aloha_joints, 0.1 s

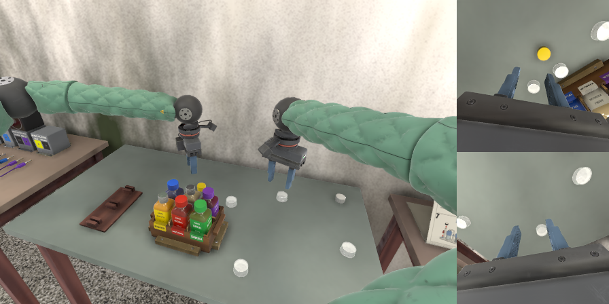R joints -38 123 37 106 113 -78 55, 722 -440 131, 0 0 -100, 35 94 0, 47. L joints 105 14 -98 91 -76 85 22, 762 -135 94, 0 0 -100, -79 -61 0, 47. Torso joints 459. Camera 135 -451 556, 83 24 -50, 29 -96 2
[1.831, 0.248, -1.716, 1.582, -1.326, 1.485, 0.393, 0.42, -0.662, 2.144, 0.648, 1.854, 1.972, -1.355, 0.952, 0.42, 0.459]

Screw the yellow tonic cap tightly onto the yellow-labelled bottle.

[1.818, 0.207, -1.753, 1.564, -1.332, 1.437, 0.618, 0.42, -0.721, 2.125, 0.661, 1.758, 1.949, -1.360, 0.648, 0.42, 0.459]
